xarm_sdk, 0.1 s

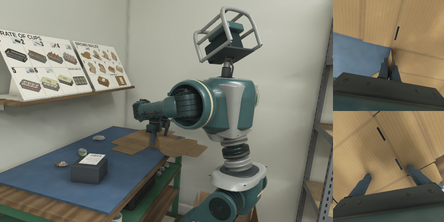R 612 -275 28, 19 -1 -98, -8 -100 0, 101. L 497 -89 48, 0 0 -100, 24 -97 0, 6. Base. Camera -435 928 518, 63 -75 -19, -76 -65 6
right.set_servo_cartesian([611.8, -274.9, 28.3, -179.9, -10.9, -4.6])
right.set_gripper_position(779)
left.set_servo_cartesian([497.3, -88.8, 47.6, -179.9, 0.0, 13.8])
left.set_gripper_position(46)
base.move(0.0, 0.0, 0.0)

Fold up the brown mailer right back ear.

right.set_servo_cartesian([610.7, -274.3, 17.4, -179.7, -10.4, -4.7])
right.set_gripper_position(781)
left.set_servo_cartesian([498.3, -89.3, 46.6, -179.9, 0.1, 13.8])
left.set_gripper_position(22)
base.move(0.1, -0.1, 0.0)
